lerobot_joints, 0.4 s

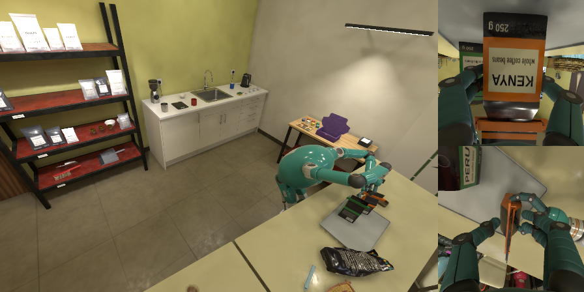R joints 148 47 -83 96 -65 92 139, 462 -3 209, 9 -2 -100, -51 86 -6, 35, tips 0 -27 145, 12 26 147, -12 26 146. L joints 95 79 -73 128 -122 10 116, 495 17 91, 35 -87 -35, 93 38 0, 78, tips 0 50 145, 12 -45 147, -12 -45 146. Torso joints 341. Base. Camera 403 -1550 1227, -59 55 -59, 63 77 8
{"right_j1.pos": 147.7, "right_j2.pos": 47.2, "right_j3.pos": -83.4, "right_j4.pos": 96.0, "right_j5.pos": -64.9, "right_j6.pos": 92.4, "right_j7.pos": 139.3, "right_grip.pos": 28, "right_thumb_x.pos": 0.0, "right_thumb_y.pos": -26.8, "right_thumb_z.pos": 145.5, "right_index_x.pos": 11.5, "right_index_y.pos": 25.6, "right_index_z.pos": 146.5, "right_middle_x.pos": -11.5, "right_middle_y.pos": 25.7, "right_middle_z.pos": 146.5, "left_j1.pos": 94.5, "left_j2.pos": 79.3, "left_j3.pos": -73.0, "left_j4.pos": 128.3, "left_j5.pos": -121.6, "left_j6.pos": 10.0, "left_j7.pos": 115.7, "left_grip.pos": 61, "left_thumb_x.pos": 0.0, "left_thumb_y.pos": 49.8, "left_thumb_z.pos": 145.4, "left_index_x.pos": 11.5, "left_index_y.pos": -44.9, "left_index_z.pos": 146.5, "left_middle_x.pos": -11.5, "left_middle_y.pos": -44.7, "left_middle_z.pos": 146.4, "t1.pos": 340.8, "forward.pos": 0.0, "left.pos": 0.0, "turn_left.pos": 0.0}

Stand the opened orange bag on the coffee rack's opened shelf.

{"right_j1.pos": 152.0, "right_j2.pos": 48.0, "right_j3.pos": -80.8, "right_j4.pos": 89.9, "right_j5.pos": -61.9, "right_j6.pos": 98.1, "right_j7.pos": 134.2, "right_grip.pos": 83, "right_thumb_x.pos": 0.0, "right_thumb_y.pos": -63.5, "right_thumb_z.pos": 145.7, "right_index_x.pos": 11.5, "right_index_y.pos": 63.3, "right_index_z.pos": 146.8, "right_middle_x.pos": -11.5, "right_middle_y.pos": 63.1, "right_middle_z.pos": 146.8, "left_j1.pos": 94.4, "left_j2.pos": 79.1, "left_j3.pos": -73.1, "left_j4.pos": 128.2, "left_j5.pos": -121.7, "left_j6.pos": 10.3, "left_j7.pos": 115.7, "left_grip.pos": 50, "left_thumb_x.pos": 0.0, "left_thumb_y.pos": 37.2, "left_thumb_z.pos": 145.3, "left_index_x.pos": 11.5, "left_index_y.pos": -36.2, "left_index_z.pos": 146.2, "left_middle_x.pos": -11.5, "left_middle_y.pos": -35.1, "left_middle_z.pos": 146.1, "t1.pos": 340.7, "forward.pos": 0.0, "left.pos": 0.0, "turn_left.pos": 0.0}
